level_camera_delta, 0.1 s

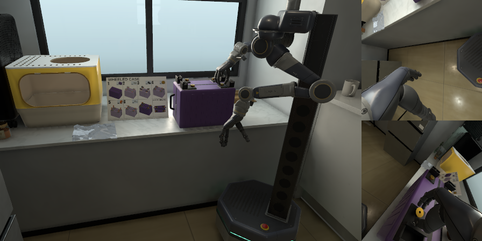R 280 425 1555, 1 100 2, -97 2 -26, 28, tips 15 26 124, 24 68 126, 7 68 126, -10 41 60, -21 40 54. L 284 579 1050, 25 86 -44, 80 -44 -41, 96, tips 15 12 123, 21 -106 124, 4 -106 125, -13 -107 122, -28 -104 102. Base. Camera 1392, 1 41 91, 100 -3 0

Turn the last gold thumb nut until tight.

R499500501499463500501t500499500m500501500r500499502l500499503 L500500500500500500500
